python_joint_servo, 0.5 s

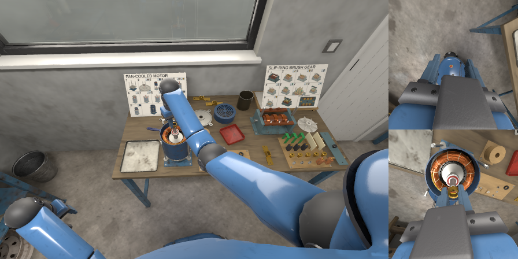R joints -18 43 66 0 -108 -2, 640 -36 303, 1 1 -100, 33 -94 0, 24. L joints 42 -6 122 0 -107 0, 333 442 224, 13 12 -98, 67 -75 0, 58. Torso joints 835. Base. Head -13 53. Camera 103 -17 953, 59 -13 -80, -22 -98 0
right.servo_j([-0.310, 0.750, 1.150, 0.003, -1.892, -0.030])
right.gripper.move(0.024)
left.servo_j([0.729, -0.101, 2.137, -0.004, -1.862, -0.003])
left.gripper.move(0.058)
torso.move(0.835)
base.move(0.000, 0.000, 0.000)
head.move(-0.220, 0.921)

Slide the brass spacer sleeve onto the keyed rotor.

right.servo_j([-0.311, 0.741, 1.132, 0.003, -1.866, -0.029])
right.gripper.move(0.000)
head.move(-0.218, 0.920)
